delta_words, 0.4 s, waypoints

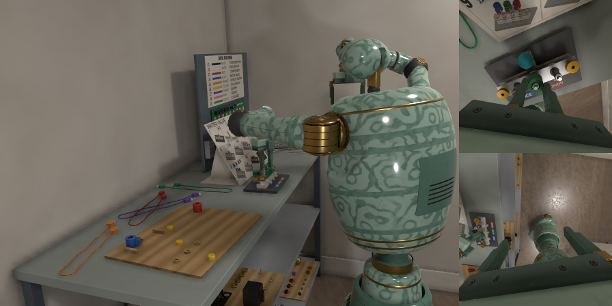R 476 205 1659, 0 100 0, 100 0 -5, 110. L 129 453 1625, 1 100 1, 84 -2 54, 31. Base. Camera 537, -1 23 97, 100 6 0

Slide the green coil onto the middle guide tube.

R right 0 L down 1 tipaway 0 open 15 B500500500
